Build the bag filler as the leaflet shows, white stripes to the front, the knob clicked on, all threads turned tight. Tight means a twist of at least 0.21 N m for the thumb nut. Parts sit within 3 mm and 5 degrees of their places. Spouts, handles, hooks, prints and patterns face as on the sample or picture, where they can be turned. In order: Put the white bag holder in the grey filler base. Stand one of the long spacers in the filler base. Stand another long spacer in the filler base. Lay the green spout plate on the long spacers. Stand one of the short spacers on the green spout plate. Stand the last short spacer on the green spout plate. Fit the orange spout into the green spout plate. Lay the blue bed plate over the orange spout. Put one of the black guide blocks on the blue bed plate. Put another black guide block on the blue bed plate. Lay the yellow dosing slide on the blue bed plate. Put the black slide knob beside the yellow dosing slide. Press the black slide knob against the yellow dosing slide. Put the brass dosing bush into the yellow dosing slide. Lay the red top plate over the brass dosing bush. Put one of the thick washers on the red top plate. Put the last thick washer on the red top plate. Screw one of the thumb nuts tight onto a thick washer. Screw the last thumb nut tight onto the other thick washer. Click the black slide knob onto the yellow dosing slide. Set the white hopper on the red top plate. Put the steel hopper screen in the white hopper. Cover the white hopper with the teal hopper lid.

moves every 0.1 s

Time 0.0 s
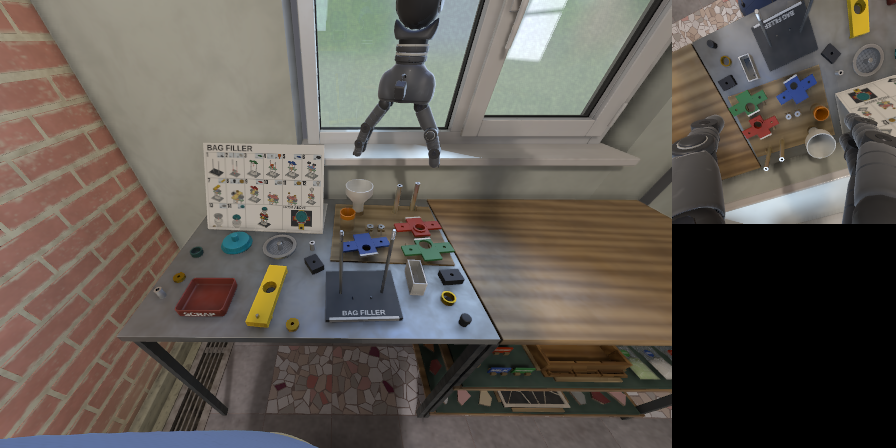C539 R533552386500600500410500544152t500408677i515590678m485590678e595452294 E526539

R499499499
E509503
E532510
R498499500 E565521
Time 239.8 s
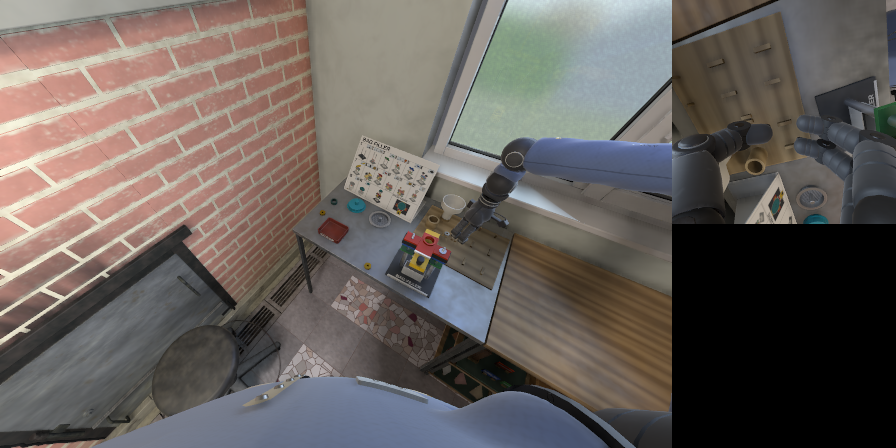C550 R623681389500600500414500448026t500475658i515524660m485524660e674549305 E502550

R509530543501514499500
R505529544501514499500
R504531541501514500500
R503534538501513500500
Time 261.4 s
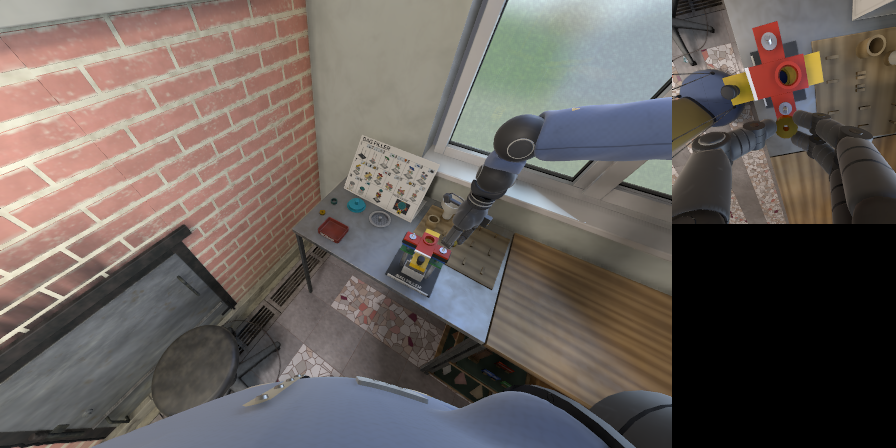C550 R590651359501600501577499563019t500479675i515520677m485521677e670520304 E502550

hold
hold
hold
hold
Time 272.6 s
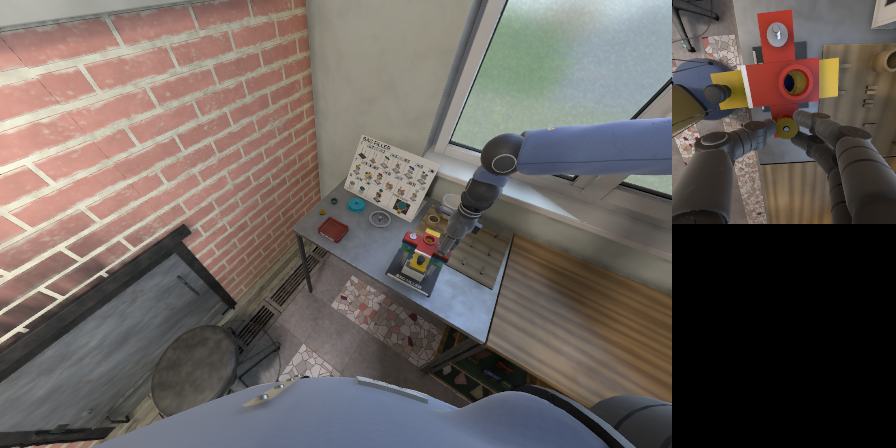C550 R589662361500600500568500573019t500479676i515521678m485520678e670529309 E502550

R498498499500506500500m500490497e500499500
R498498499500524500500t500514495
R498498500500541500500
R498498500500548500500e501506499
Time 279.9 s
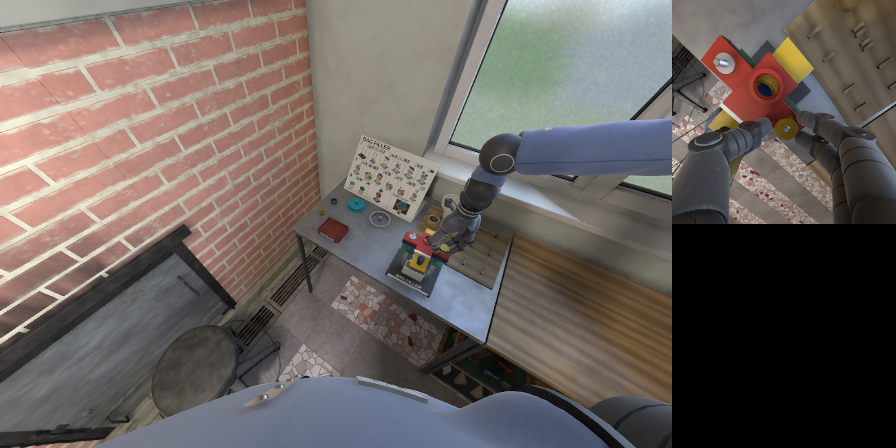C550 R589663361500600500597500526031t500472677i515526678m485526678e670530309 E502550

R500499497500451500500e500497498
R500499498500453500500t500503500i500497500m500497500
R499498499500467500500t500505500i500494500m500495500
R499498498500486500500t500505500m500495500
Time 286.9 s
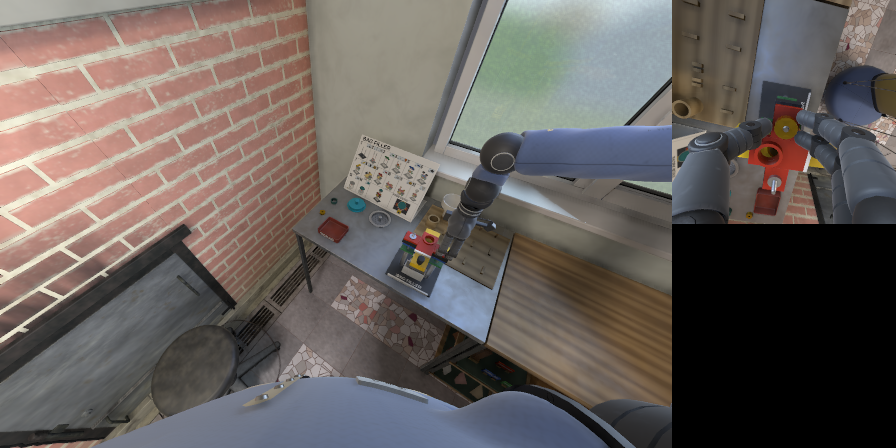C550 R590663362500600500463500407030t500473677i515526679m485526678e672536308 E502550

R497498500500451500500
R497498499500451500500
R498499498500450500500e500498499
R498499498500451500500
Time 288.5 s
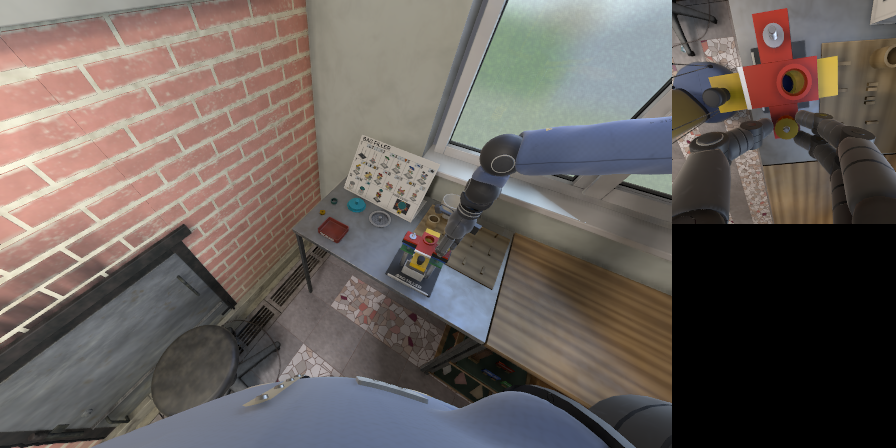C550 R589663361500600500569500572025t500476676i515523678m485523678e669528309 E502550

R499499499500496500500t500505500i500495500m500495500
Rt500505500i500501500m500499500
Rt500501500i500499500m500499500
Rt500506498i500495498m500495498
Rt500510496i500490497m500490497
Rt500514494i500488496m500487495
Rm500488496
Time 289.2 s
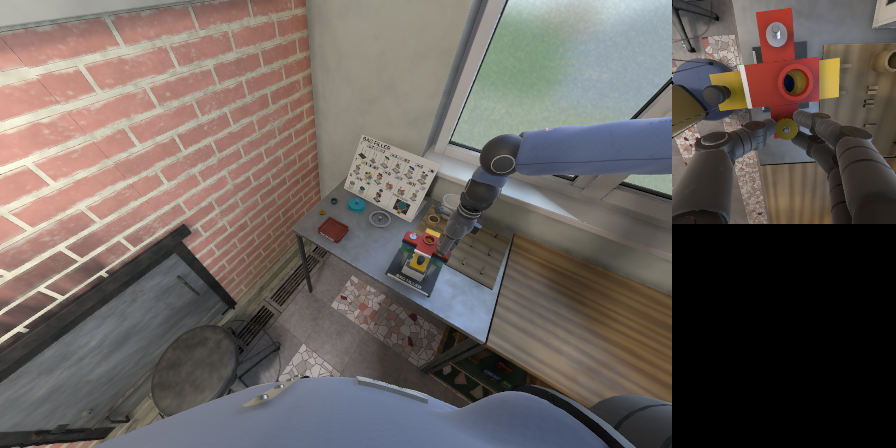C550 R589663361500600500568500573018t500480676i515520678m485520678e669528309 E502550

Ri500489496
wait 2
R499498499500520500500t500517493i500486495m500485495
R498498499500540500500t500529485i500477490m500476490
R498498500500548500500t500538478i500469486m500469485e503505498
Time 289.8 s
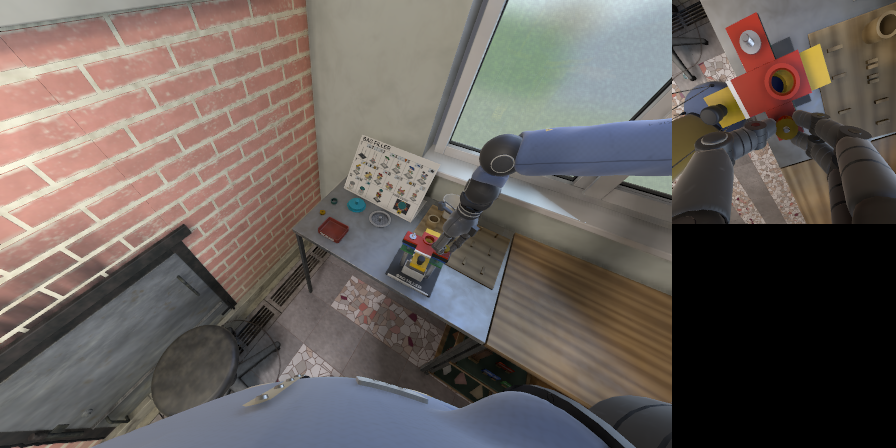C550 R589663361500600500590500543017t500480676i515520677m485520678e670530309 E502550

R498498500500549500500m500469485
R498498500500549500500e503504498
R499498499501549500500
R499498499501550500500e502505497
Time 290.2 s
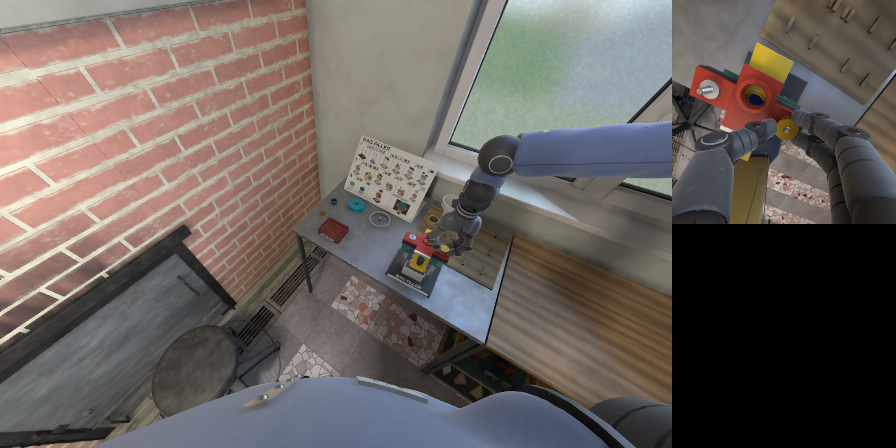C550 R589664362500600500596500473016t500481675i515519677m485520677e670532309 E502550

R499498499500549500500
R499497499500549501500
R499498499500549501500e503505496
R499498499500550500500
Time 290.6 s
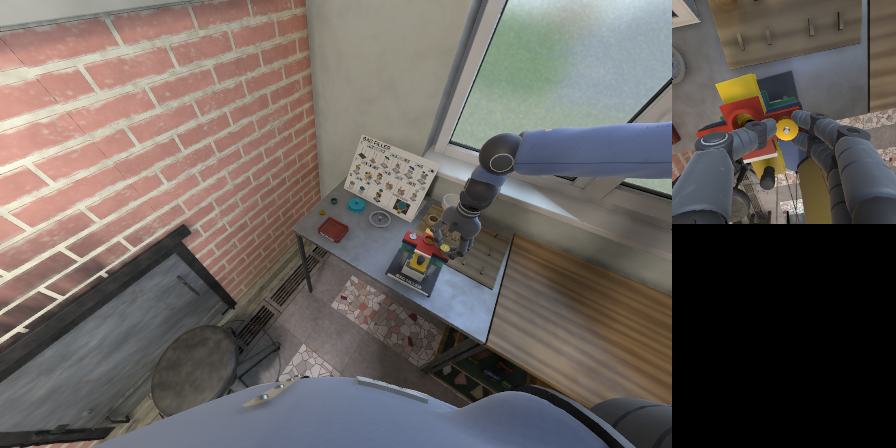C550 R589663362500600500555500416016t500481675i515519677m485520677e670533308 E502550

R499497499500549500500
R499498499501550500500e505506495
R499498499501549500500
R499498499501549500500e503505496
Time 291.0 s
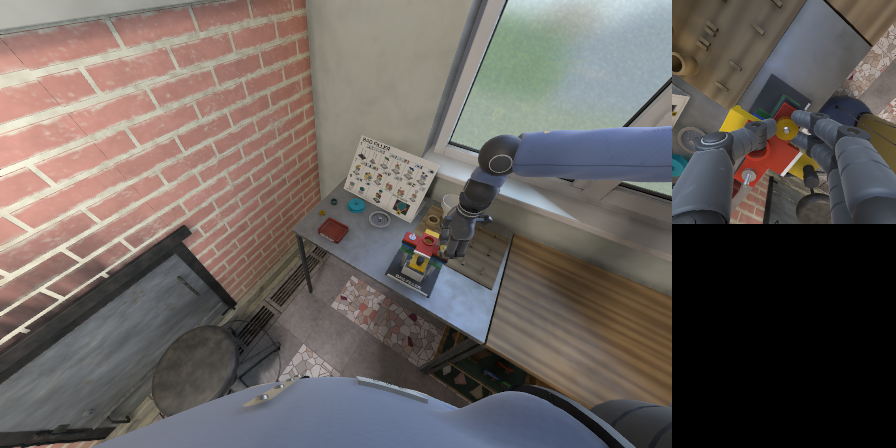C550 R590664362501600500485500401016t500481675i515519677m485520677e671536308 E502550

R499498499500550501500
R499497499500550501500e503505495
R499498499501549500500
R498498499501549500500e502504497
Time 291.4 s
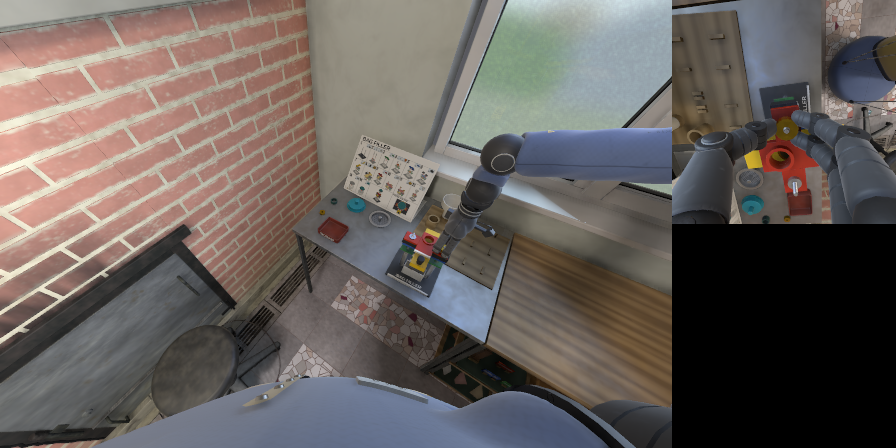C550 R590664362500600500423500436016t500481675i515519677m485520677e672537307 E502550

R498497499500549500500
R498498499500550500500
R498498499501550500500e504504495
R498498499501550500500
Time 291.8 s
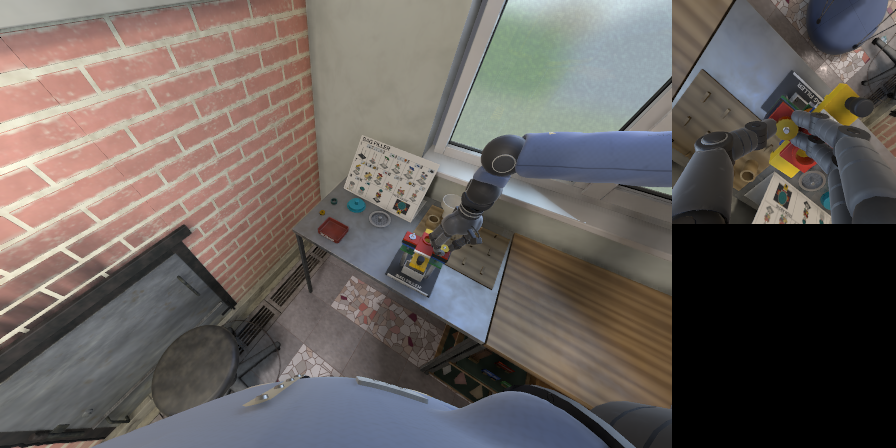C550 R590664362500600500400500494016t500481675i515519677m485520677e673539306 E502550

R498498499500549500500
R498498499500550500500e503503497
R498498499500550500500
R498498499500549500500
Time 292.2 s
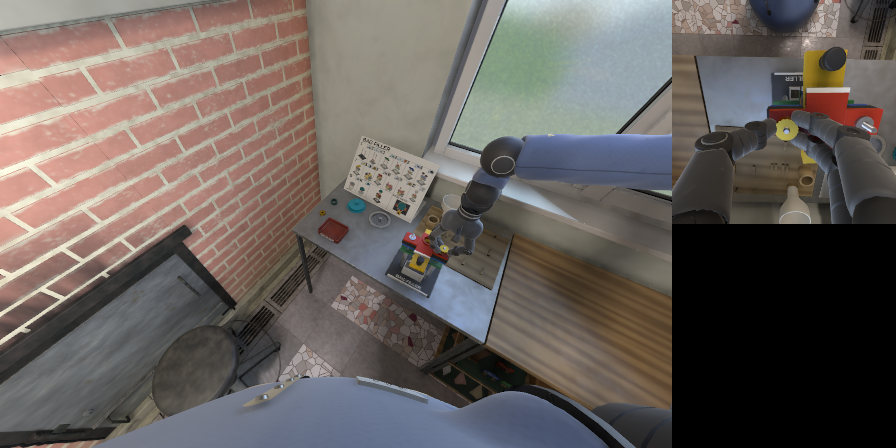C550 R590665361500600500427500568016t500481675i515518677m485520677e673541306 E502550

R498498499500550500500e502504497
R498498499501549500500
R498498499500549500500
R498498499500549500500e502502498
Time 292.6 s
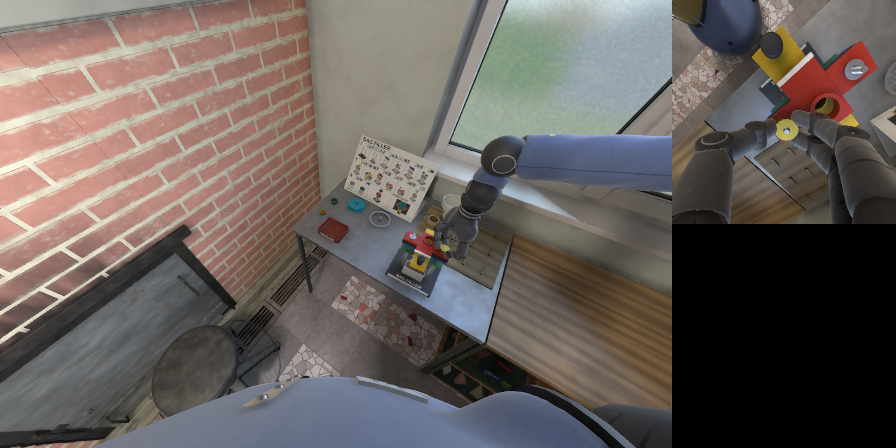C550 R590664361500600500490500599016t500481675i515518677m485520677e674542305 E502550

R498498499500549500500t500532483i500476489m500473488
R499498499500534500500t500514494i500489496m500488496
R499498499500514500500t500499500i500501500m500501500
Rt500498500i500502500m500502500
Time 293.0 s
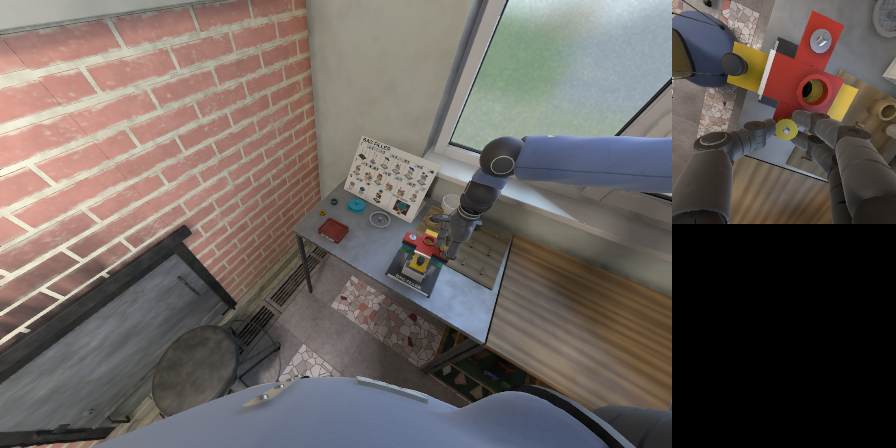C550 R589665361500600500529500596018t500479676i515519677m485520678e674543306 E502550

R499498499500500500500t500498500i500502500m500503500
Rt500497500i500503500m500503500
hold
hold
R499498499500499500500
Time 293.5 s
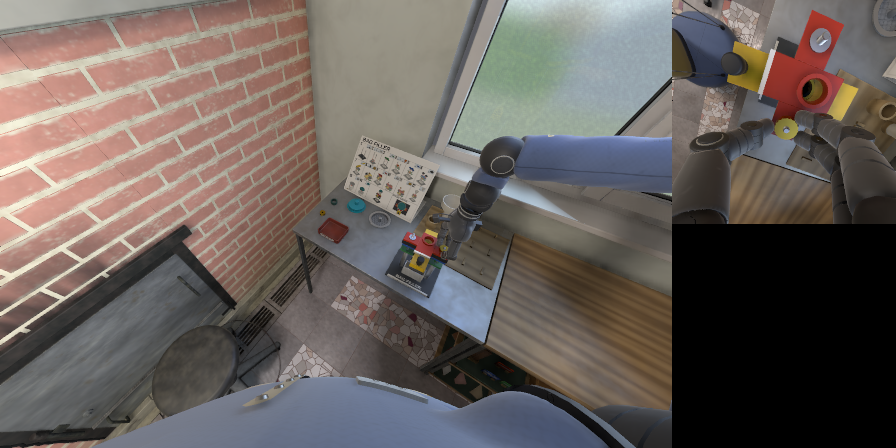C550 R589664361500600500529500596026t500475676i515523678m485524678e673543306 E502550

R499498499500484500500t500499500i500501500m500501500
R500499499500464499500t500498500i500502500e502497498
R500499499500453499500m500501500
R500498500500450500500m500501500
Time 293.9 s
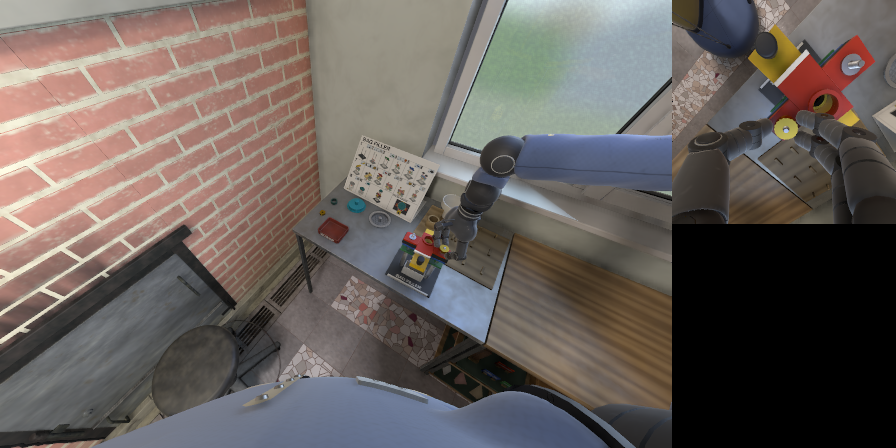C550 R590664361500600500477500597029t500474676i515525678m485525678e673542306 E502550

R500498499500451500500e501499497
R500499499500451500500
R500498500500451499500e501495499
R499498501500452499500
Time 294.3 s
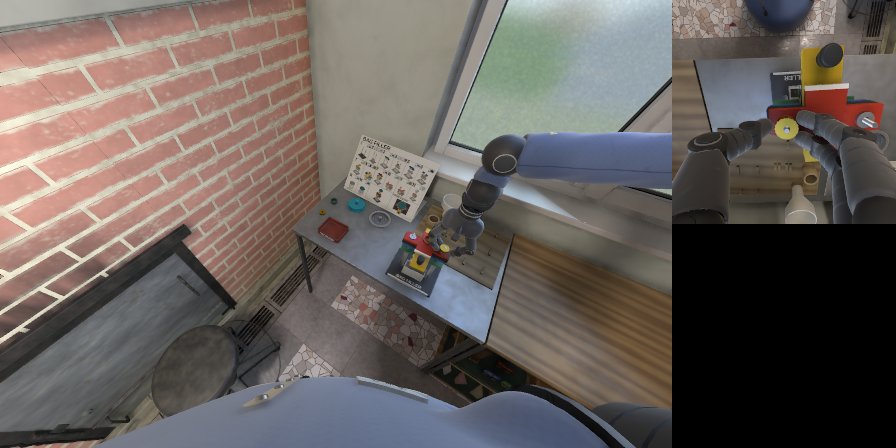C550 R590663362500600500419500558030t500473676i515525678m485526678e673540306 E502550

R499498501500451500500
R499499500500451500500e501498498
R499498500500450500500
R498499500500450499500
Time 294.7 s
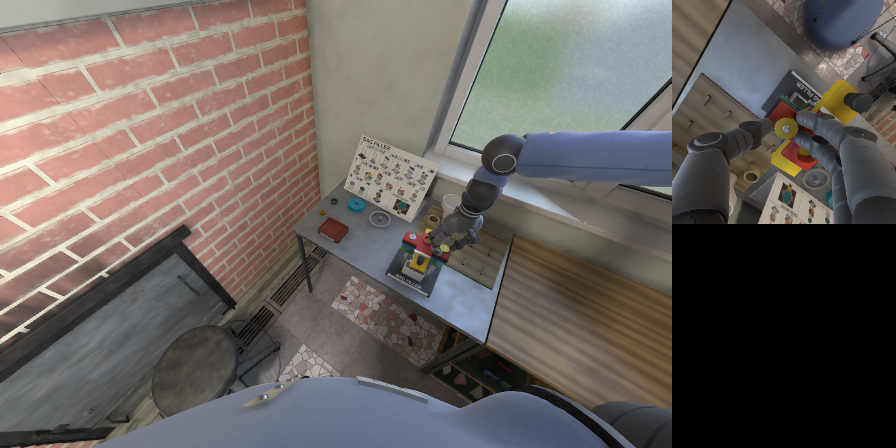C550 R590664362500600500401500489030t500473676i515525678m485526678e673539306 E502550

R498499500500451499500e500496501
R498498500500451500500
R498498500500450500500
R498499499500451500500e499498500
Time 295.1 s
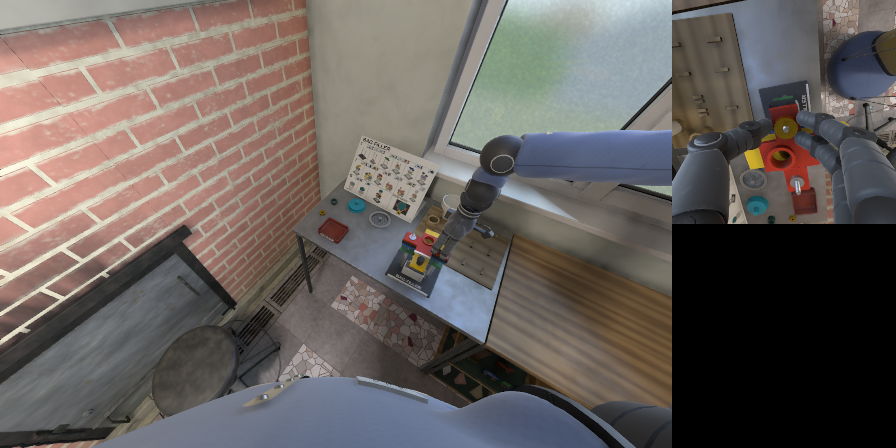C550 R590664362500600500433500426030t500473676i515525678m485526678e672538307 E502550

R498498500500451499500
R497498500501451499500e500496500
R497498499500451500500
R498498499500452500500e500497499
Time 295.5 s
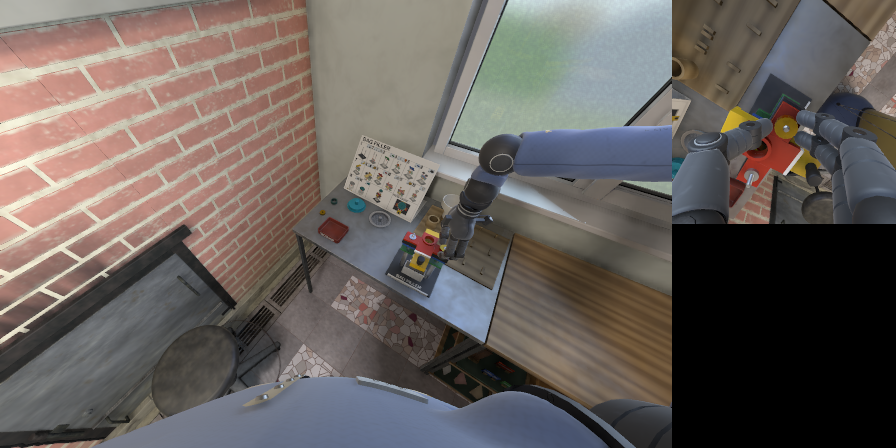C550 R589664362500600500498500400030t500473676i515525678m485526678e671536308 E502550

R498499499500451500500
R498499498500450500500e499497500
R498499497500450500500
R497498498500450500500t500498501
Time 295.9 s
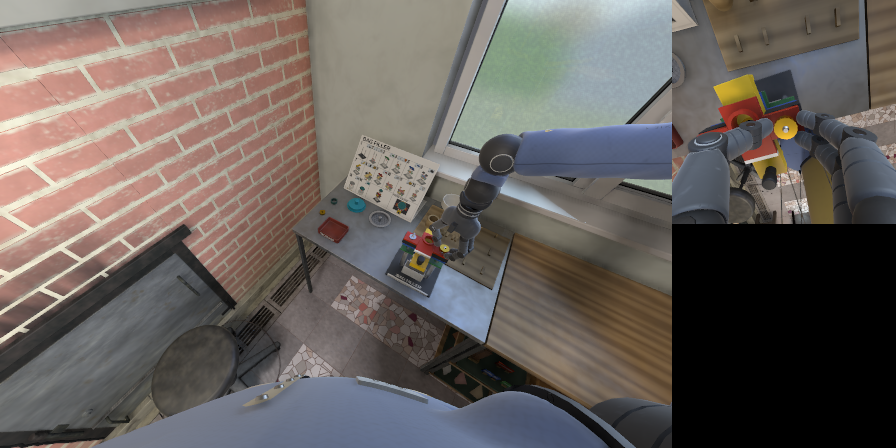C550 R589664362500600500565500424029t500474676i515525678m485526678e671534309 E502550

R497498498500451499500e499497501
R498499498500451499500
R498499498500451500500t500498501e499496500
R499499498500451500500
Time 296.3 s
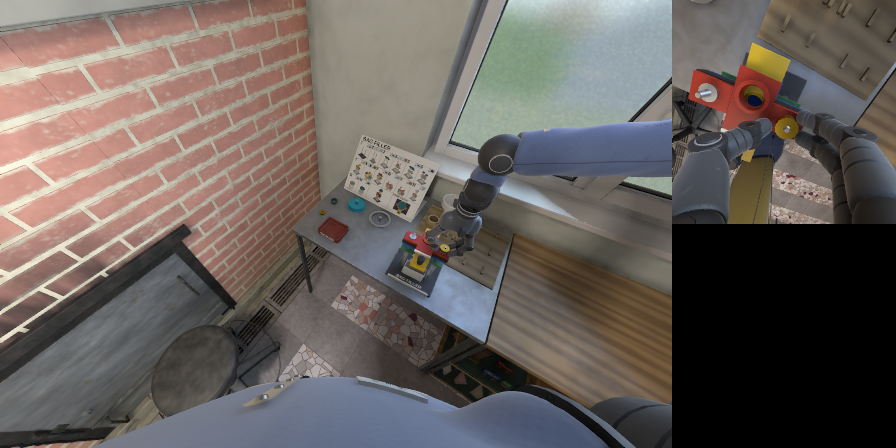C550 R589664362500600500599500486031t500472677i515525678m485526678e670532309 E502550

R499498498500450500500
R500498497500451500500t500501500e500497498
R500498498500451500500
R500498498500450500500
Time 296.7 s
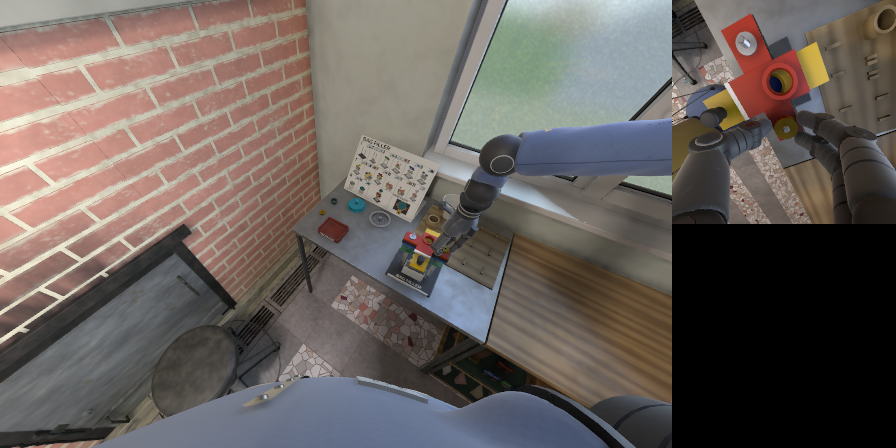C550 R589663361500600500583500555030t500473677i515525678m485526678e670530309 E502550

R499499498500463500500t500506500i500496501m500496501e501498498
R499499498500483500500
Rt500505500i500496500m500495500
Rt500505500i500499500m500494500
Rt500501499i500498499m500498499
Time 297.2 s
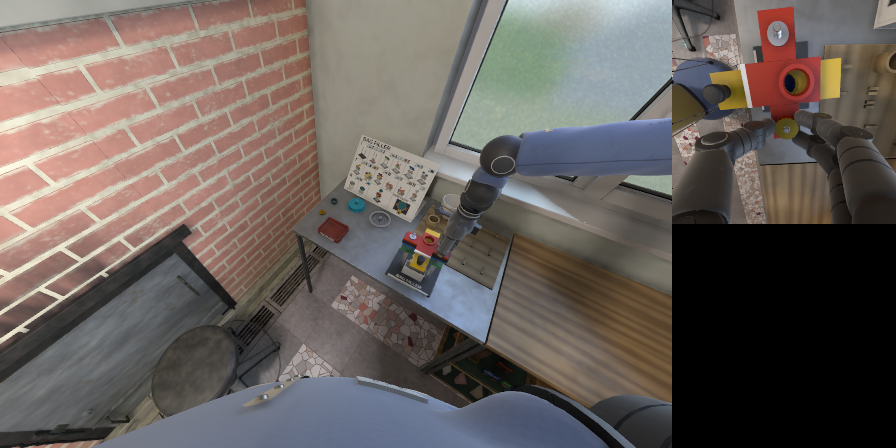C550 R589664361500600500567500574022t500478677i515523679m485522679e669529309 E502550

Rt500516493i500486495m500487495
Rt500530485i500475490m500477490
Rt500529486
Rt500529485i500477490m500477490
Rt500532483i500474489m500474489
Rt500534481i500473488m500472487
Rt500537478i500470486m500469485
hold
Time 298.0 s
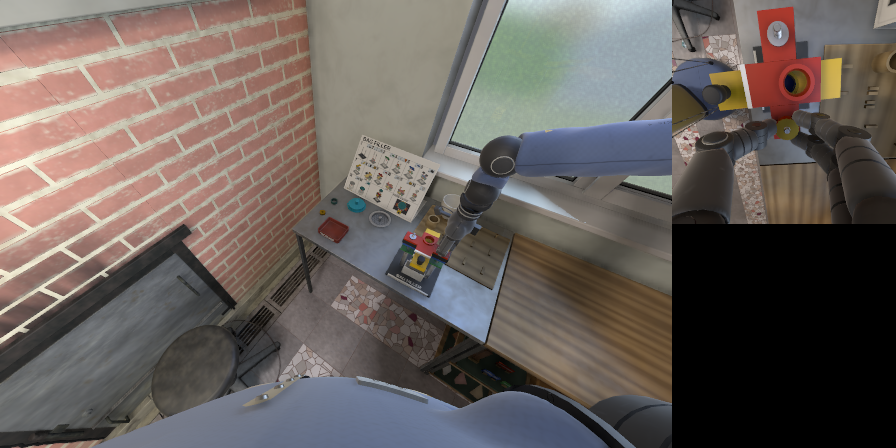C550 R589664361500600500568500574016t500481675i515520677m485520678e669529309 E502550

R499497499500512500500
R499497500500532500500
R499497500500545500500e502505498
R499497500500549500500
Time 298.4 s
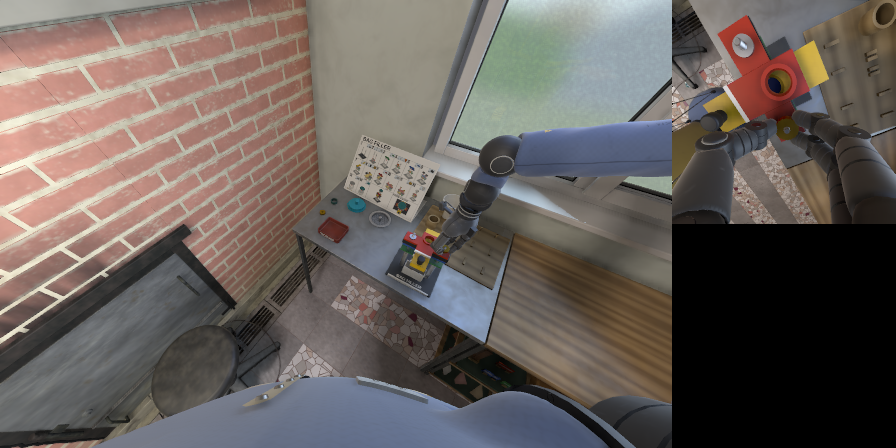C550 R589664361500600500593500536016t500481675i515519677m485520678e670530309 E502550

R499497500500549500500
R499497500500550500500e501505499
R499497500500549500500
R499497500501549500500e503504497
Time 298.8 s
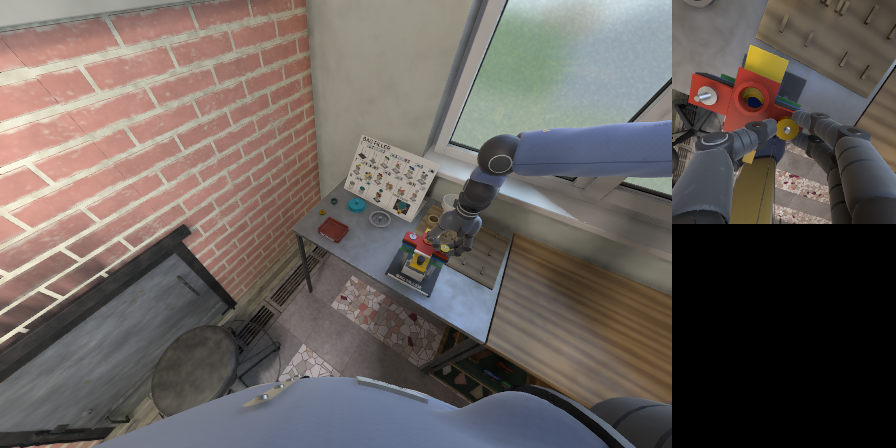C550 R589664362500600500597500474016t500481675i515519677m485520678e670532309 E502550

R499497499501549500500
R500498499500549500500
R500497499500549501500e502505496
R499497499500549501500
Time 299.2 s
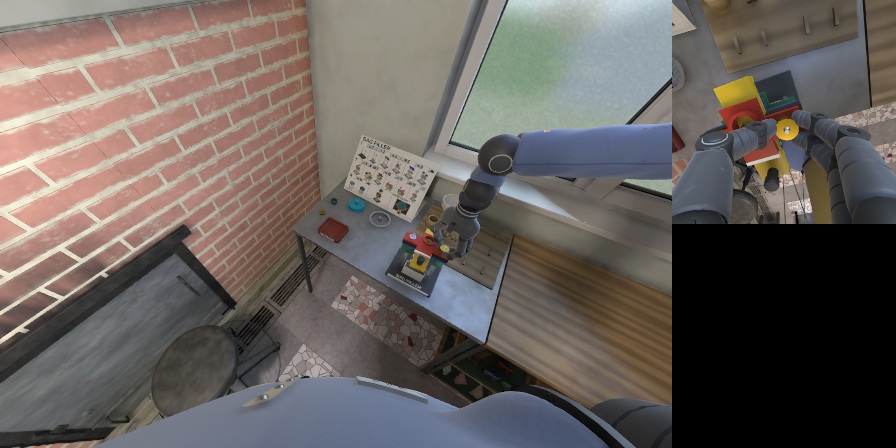C550 R589664362500600500548500412016t500481675i515519677m485520677e670534309 E502550

R499497499501549500500
R499497499501549500500e504505496
R499497498500549500500
R499498498500549501500e502504496
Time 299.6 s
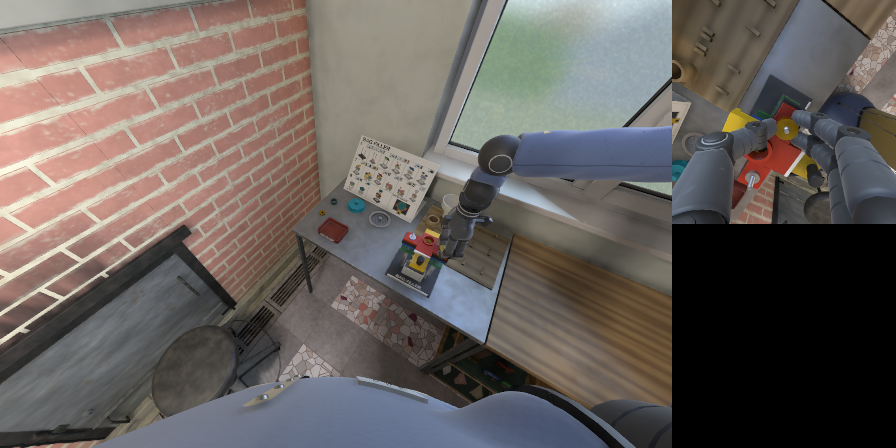C550 R589665362500600500488500401016t500481675i515519677m485519677e671536308 E502550

R499497498500549500500
R499497498501550500500
R499498498501549500500e503506496
R499497498501549500500
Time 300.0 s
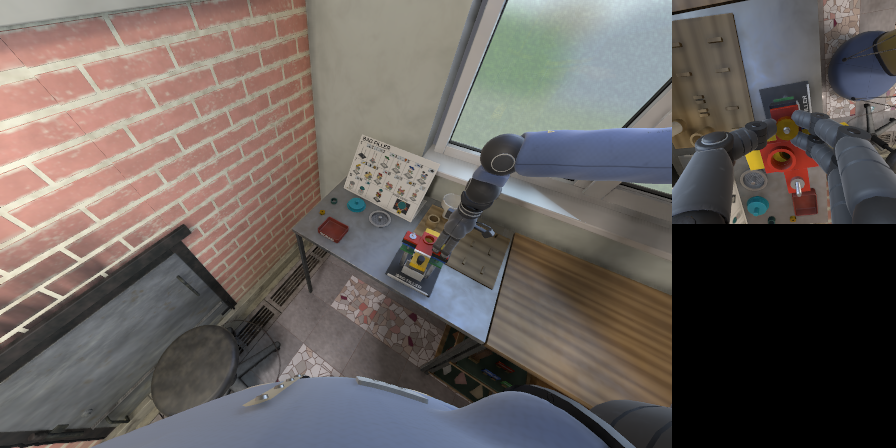C550 R590664362500600500420500439016t500481675i515519677m485520677e672537307 E502550

R498497498500546500500
R498497499500541501500e504504495
R498497499500538500500
R498497499501537500500
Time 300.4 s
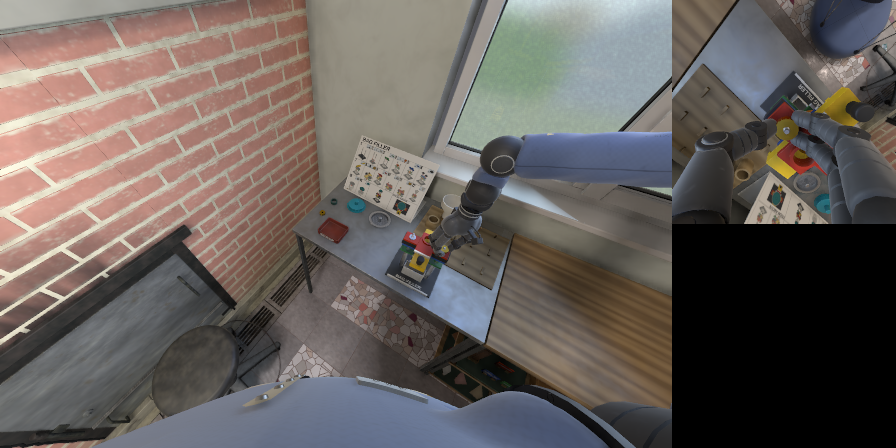C550 R590665362500600499400500494016t500481675i515519677m485520677e672539307 E502550

R498497499501536500500e501503497
R498497499500536500500
R498497499500536500500
R498497499500537500500
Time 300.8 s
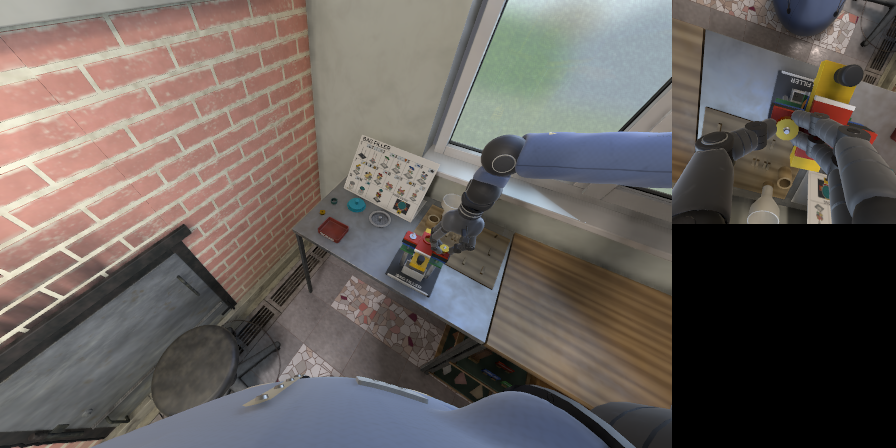C550 R590664361500600500410500544016t500481675i515519677m485520677e673540306 E502550

R498497499501528500500e503502496
R499497500501513500500
hold
hold
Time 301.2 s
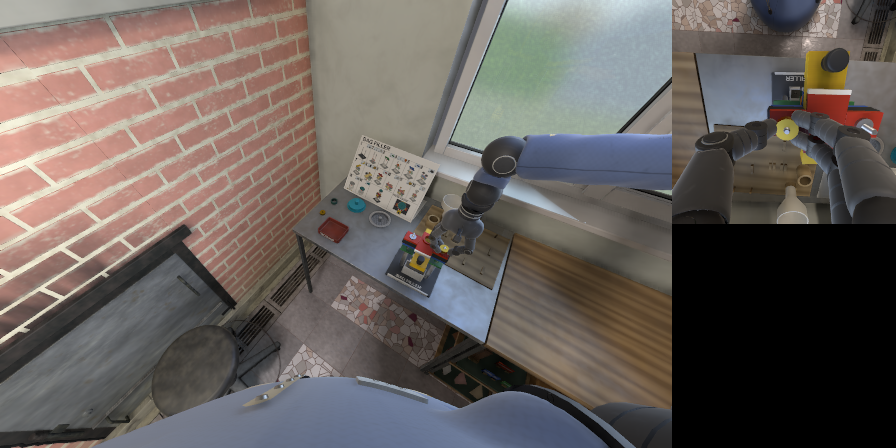C550 R590664361500600500420500560016t500481675i515519677m485520678e673541306 E502550

hold
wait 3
R499497500500516500500
R498497500500529500500
R499497500500523500500
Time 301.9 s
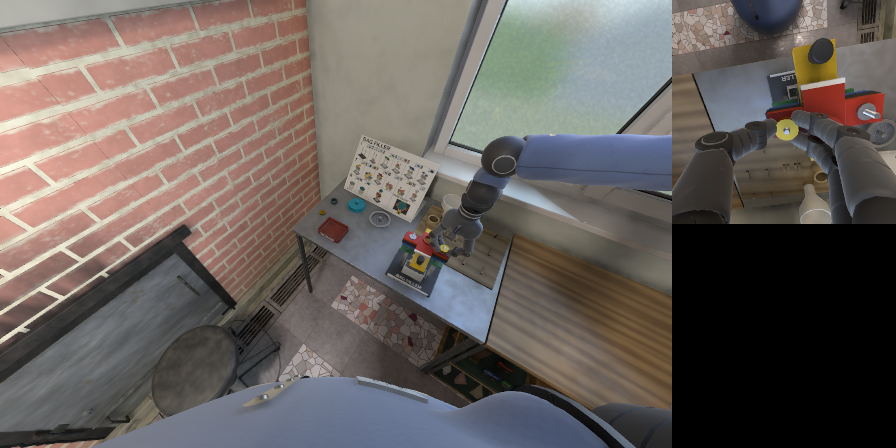C550 R590664361500600500436500577016t500481675i515518677m485520678e673541305 E502550

hold
Rt500537479i500473487
hold
hold
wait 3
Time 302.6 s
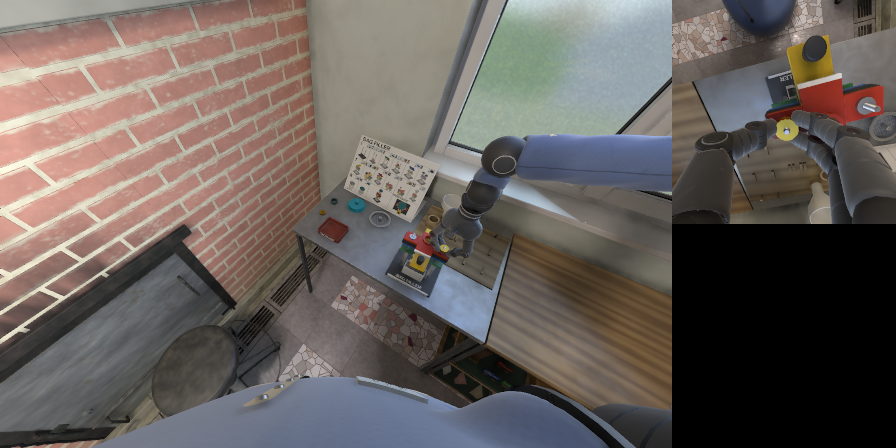C550 R590664361500600500439500579016t500481675i515518677m485520678e674542305 E502550

R499497500500516499500e499498501
R499497500500529499500
R499497500500523500500
hold
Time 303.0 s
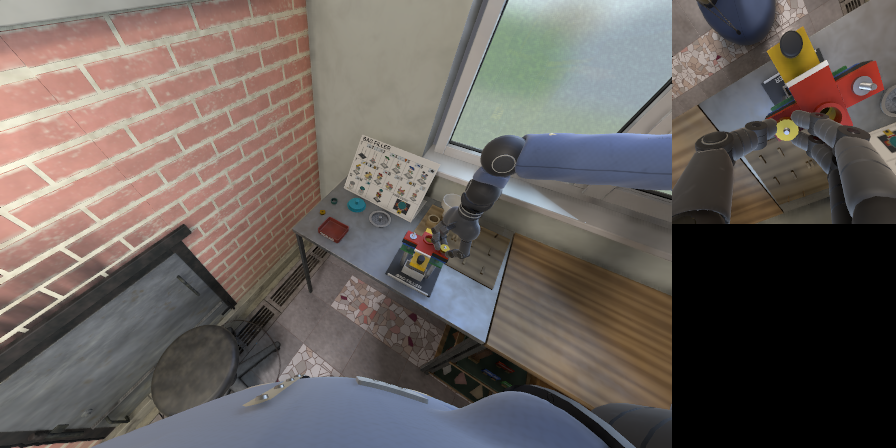C550 R590664361500600500463500593016t500481675i515518677m485520678e673541306 E502550

hold
hold
hold
hold
